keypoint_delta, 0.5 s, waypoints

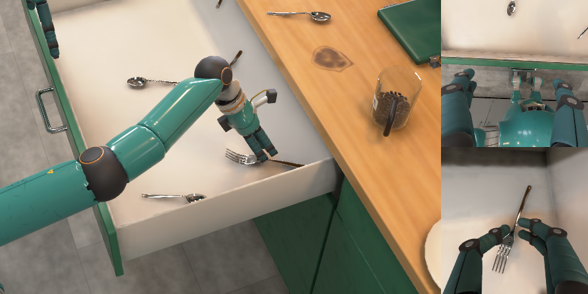R 118 1188 919, 47 88 -6, 29 -22 -93, 12, tips 0 -16 143, 12 14 145, -12 14 145. L -326 971 1049, 0 100 0, 38 0 -93, 126, tips 0 75 145, 12 -74 147, -12 -74 147. Camera 1232, 2 79 61, 100 -2 0

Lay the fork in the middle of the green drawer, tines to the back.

R501502500500501507508495492t500495502i500505502m500505502 L500500500
